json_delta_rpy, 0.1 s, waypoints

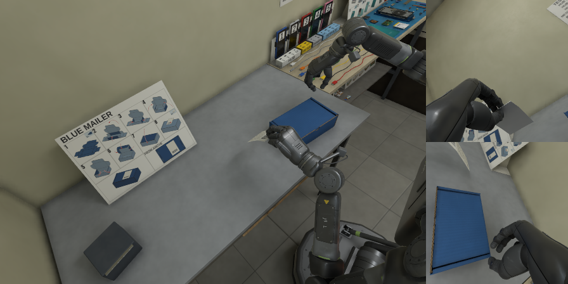R 458 -318 947, -12 -7 -99, 85 51 -14, 15, tips 15 32 124, 24 62 125, 6 62 125, -10 40 66, -21 39 60. L 469 15 973, 85 -19 -50, -49 11 -87, 0, tips 15 -42 123, 23 -53 125, 6 -53 125, -10 -43 56, -22 -42 51. Base. Camera 232 480 1575, 49 -42 -76, -77 -63 -14

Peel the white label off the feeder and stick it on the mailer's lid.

{"right": {"position": {"x": -0.1, "y": 0.5, "z": 0.3}, "rotation": {"roll": 0.2, "pitch": -0.3, "yaw": 0.3}, "thumb": {"thumb_x": 0.1, "thumb_y": -0.2, "thumb_z": 0.1}, "index": {"index_x": 0.0, "index_y": 0.2, "index_z": 0.1}, "middle": {"middle_x": 0.0, "middle_y": 0.1, "middle_z": 0.0}, "ring": {"ring_x": 0.0, "ring_y": 0.0, "ring_z": 0.5}, "little": {"little_x": 0.6, "little_y": 0.1, "little_z": 0.0}}, "left": {"position": {"x": -9.6, "y": -56.0, "z": -0.9}, "rotation": {"roll": 0.0, "pitch": 0.0, "yaw": 0.4}, "thumb": {"thumb_x": 0.2, "thumb_y": -8.0, "thumb_z": -2.9}, "index": {"index_x": -0.5, "index_y": 4.3, "index_z": -1.7}, "middle": {"middle_x": -0.2, "middle_y": 3.4, "middle_z": -1.7}, "ring": {"ring_x": -0.1, "ring_y": -0.3, "ring_z": -0.1}, "little": {"little_x": 0.5, "little_y": 0.4, "little_z": 0.8}}}
